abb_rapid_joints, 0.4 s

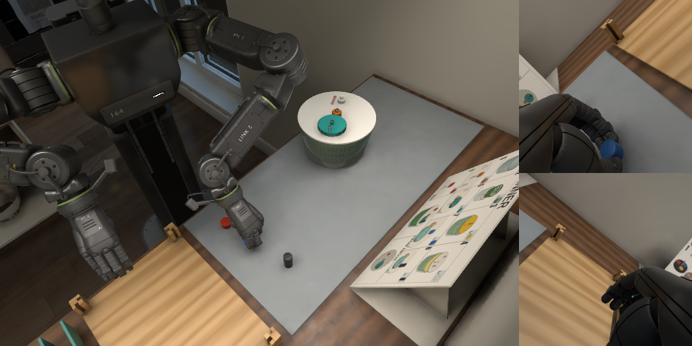R joints 127 51 -125 121 71 -61 74, 514 -190 194, 0 0 -100, 100 0 0, 59, tips 13 3 105, 18 75 106, 3 75 105, -10 76 102, -24 78 91. L joints 94 23 -118 103 48 -70 107, 538 57 23, 0 0 -100, -98 -18 0, 13, tips 12 -27 104, 21 -52 105, 6 -53 105, -8 -34 53, -17 -33 48. Torso joints 741. Base. Camera 968 -89 804, -58 28 -77, 53 84 -10
T_ROB_R: MoveAbsJ [127.3,51.2,-124.6,120.6,70.9,-60.9,74.3], vmax, fine, tool0;
T_ROB_R: g_MoveTo 59.2;
T_ROB_R: Set_thumb [12.7,3.4,104.6];
T_ROB_R: Set_index [17.6,75.1,105.6];
T_ROB_R: Set_middle [3.4,75.4,105.3];
T_ROB_R: Set_ring [-10.4,76.3,102.2];
T_ROB_R: Set_little [-23.7,78.1,90.7];
T_ROB_L: MoveAbsJ [94.5,22.6,-117.7,103.4,47.8,-69.9,107.3], vmax, fine, tool0;
T_ROB_L: g_MoveTo 12.7;
T_ROB_L: Set_thumb [11.9,-27.1,103.9];
T_ROB_L: Set_index [20.6,-52.3,105.2];
T_ROB_L: Set_middle [5.5,-52.6,104.6];
T_ROB_L: Set_ring [-8.2,-33.7,53.1];
T_ROB_L: Set_little [-17.5,-32.7,48.4];
Set_torso [741.0];
Set_base [0.0,0.0,0.0];

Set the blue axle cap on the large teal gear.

T_ROB_R: MoveAbsJ [127.2,51.2,-124.7,120.7,70.7,-60.8,74.6], vmax, fine, tool0;
T_ROB_R: g_MoveTo 59.5;
T_ROB_R: Set_thumb [12.7,3.5,104.6];
T_ROB_R: Set_index [17.6,75.3,105.5];
T_ROB_R: Set_middle [3.4,75.6,105.3];
T_ROB_R: Set_ring [-10.5,76.2,102.2];
T_ROB_R: Set_little [-23.6,78.1,90.8];
T_ROB_L: MoveAbsJ [101.7,34.7,-118.5,114.6,49.8,-70.3,103.6], vmax, fine, tool0;
T_ROB_L: g_MoveTo 0.0;
T_ROB_L: Set_thumb [14.8,-40.2,99.9];
T_ROB_L: Set_index [18.7,-44.2,102.3];
T_ROB_L: Set_middle [5.3,-47.4,102.4];
T_ROB_L: Set_ring [-8.2,-33.7,51.1];
T_ROB_L: Set_little [-17.4,-33.1,45.7];
Set_torso [742.3];
Set_base [0.1,0.0,0.0];
